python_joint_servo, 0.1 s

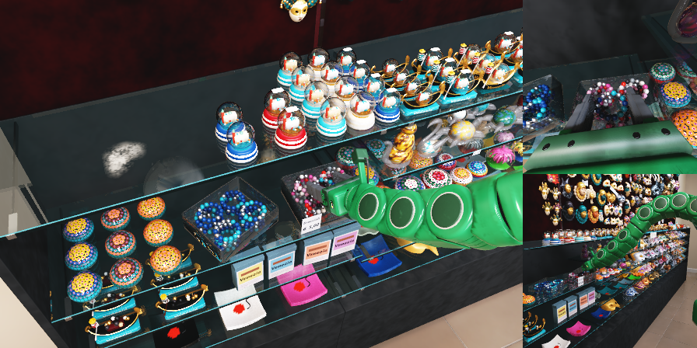R joints -71 14 13 24 22 -10 145, 514 723 66, 57 67 -47, 76 -65 0, 57. Camera -146 581 755, 65 29 -70, 40 -92 -1
arm.servo_j([-1.236, 0.252, 0.226, 0.427, 0.389, -0.174, 2.535])
arm.gripper.move(0.057)

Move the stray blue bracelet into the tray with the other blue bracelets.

arm.servo_j([-1.233, 0.250, 0.222, 0.427, 0.401, -0.172, 2.529])
arm.gripper.move(0.054)
